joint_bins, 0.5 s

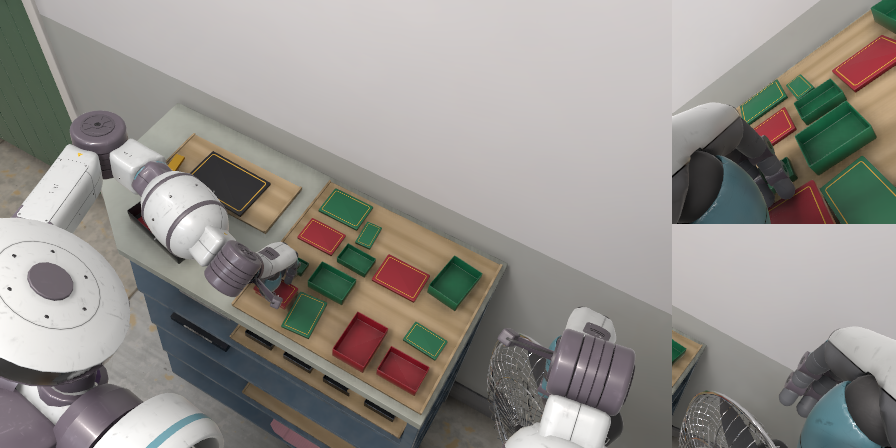R joints 45 95 18 103 94 -88 14, 565 -589 1318, 0 0 -100, 100 0 0, 76, tips 22 10 153, 30 107 155, 6 106 155. L joints 109 31 -90 133 46 -104 102, 557 -14 955, 0 4 -100, -99 -10 -1, 36, tips 21 -31 153, 30 -85 154, 6 -89 154. Torso joints 429. Base. Camera 6 -549 2267, 47 33 -81, 61 -79 3

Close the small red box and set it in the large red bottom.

128 128 128 129 128 128 129 163 128 128 128 128 128 128 128 128 128 147 78 111 91 144 133 152 44 128 128 128 128 128 128 128 128 128 129 128 128 128
